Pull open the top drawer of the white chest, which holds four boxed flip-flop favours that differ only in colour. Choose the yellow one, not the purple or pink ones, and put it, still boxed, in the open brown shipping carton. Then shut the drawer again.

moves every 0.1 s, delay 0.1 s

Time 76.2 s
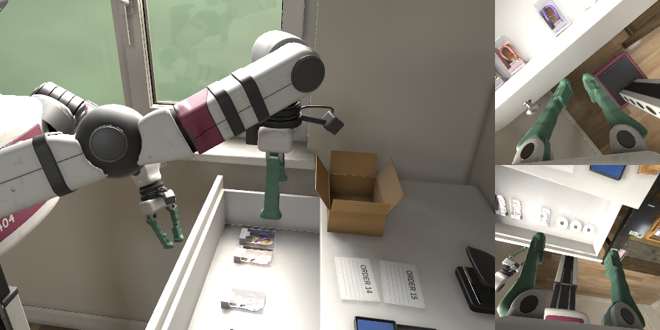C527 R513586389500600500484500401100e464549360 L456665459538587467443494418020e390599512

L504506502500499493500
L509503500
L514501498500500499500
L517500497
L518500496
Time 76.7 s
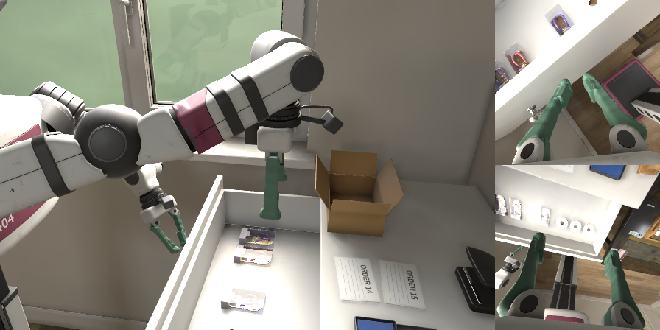C527 R513586389500600500484500401100e464549360 L461669460548581467443500418020e386605508

L525500495
L534499494500499499500
L543499493
L548499492
L550499492
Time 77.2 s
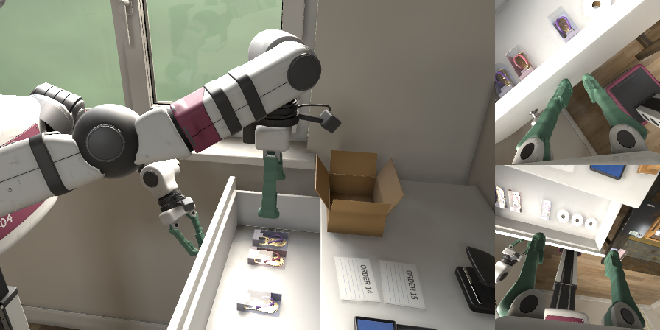C527 R513586389500600500485500401100e464549360 L475669458549581468444500417019e397615504

L549499492
L547499492500499499500
L546499492
L547499493500499499500
L548499492
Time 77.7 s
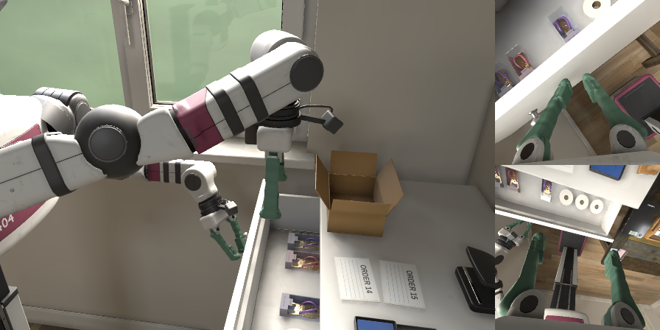C527 R513586389500600500484500401100e464549360 L501669453549581468445500417020e419626494

L548499492500499499500
L547500493
R501501499 L546500493500499499500
L544500493
L539500494
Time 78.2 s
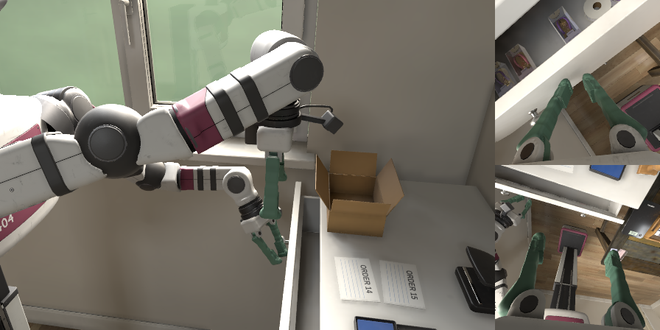C527 R513586389500600500484500401100e464549360 L526669449549581467445499416020e441626482

L531500495500499499500
L522500497
L516500498
L513499498
L512499498
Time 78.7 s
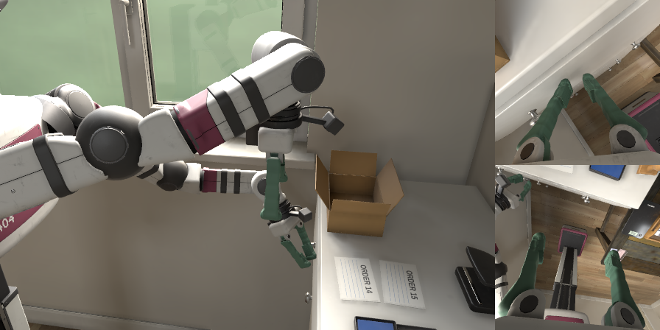C527 R513586389500600500484500401100e464549360 L542669447550580468446499416020e455620473

L507500499
L502500500
hold
hold
L490496501500499500540
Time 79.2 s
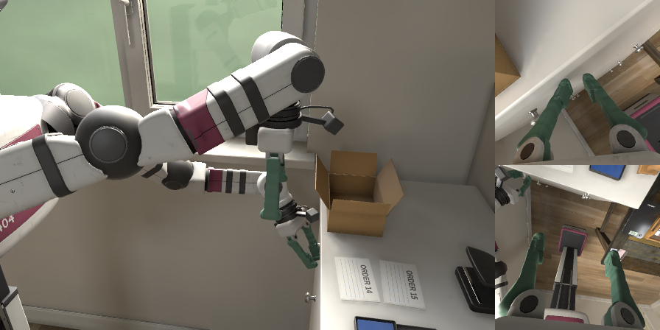C527 R513586389500600500484500401100e464549360 L545668446550580468446500416020e458619471

L479491502500499500540
L474486501500500500540
L473483499500501500540
L473481497500501500540
L474481495500500501540
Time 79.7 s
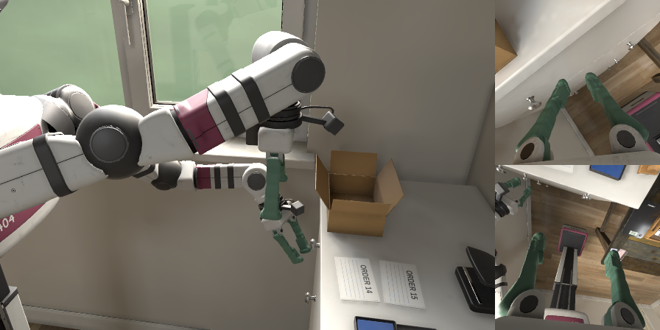C527 R513586389500600500485500401100e464549360 L535663447551580469447501415033e449623478

L475482495500500501540
L476482496500501501540
L478484497499501501540
L482487497
L490492498
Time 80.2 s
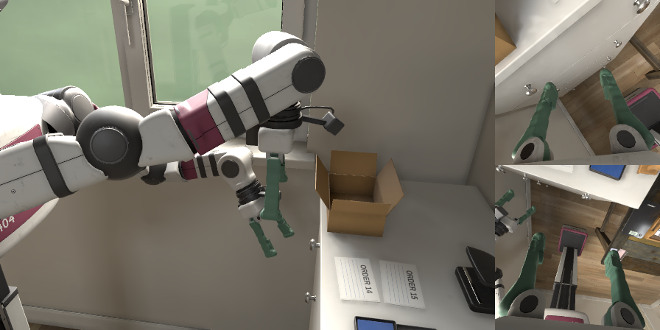C527 R513586389500600500484500401100e464549360 L522653445551580469447501415078e441623486

L497498499500500500500
hold
hold
hold
L500499500
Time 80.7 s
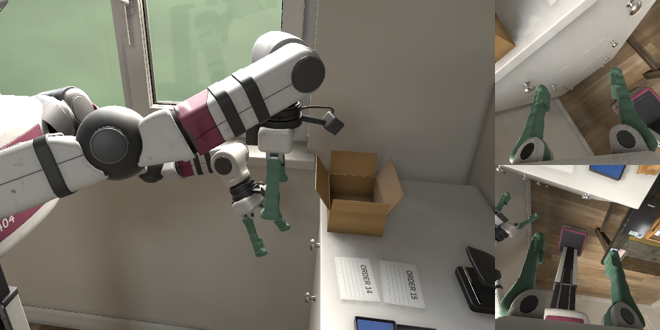C527 R514586389500600500484500401100e464549360 L519651444551580468447500415100e440623487

hold
hold
hold
hold
hold
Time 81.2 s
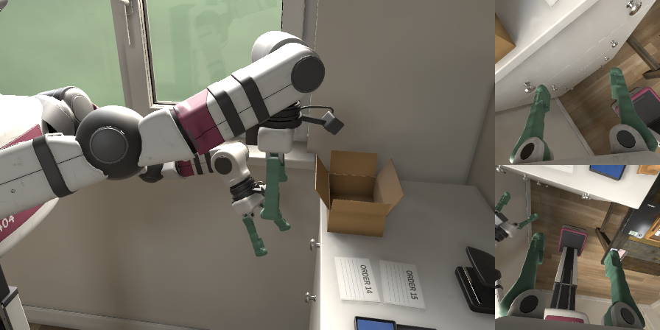C527 R513586389500600500484500401100e464549360 L519651444551580468447500415100e440623487

hold
hold
hold
hold
hold
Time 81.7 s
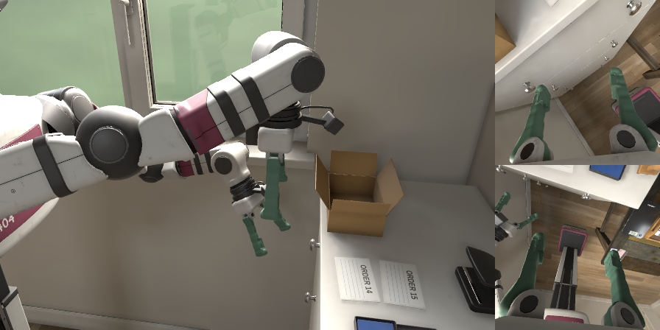C527 R513586389500600500484500401100e464549360 L519651444551580468447500415100e440623487

done
